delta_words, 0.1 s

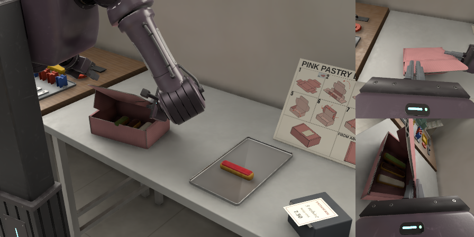R -112 701 1394, -46 41 79, 27 -78 56, 6. L -302 593 1407, 42 71 57, 81 0 -59, 5. Base. Camera 836, -1 48 88, 100 2 0

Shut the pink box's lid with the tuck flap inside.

R down 1 near 1 tipaway 0 close 1 L right 48 up 2 near 24 tipnear 7 cw 6 tipleft 6 close 3 B500500500
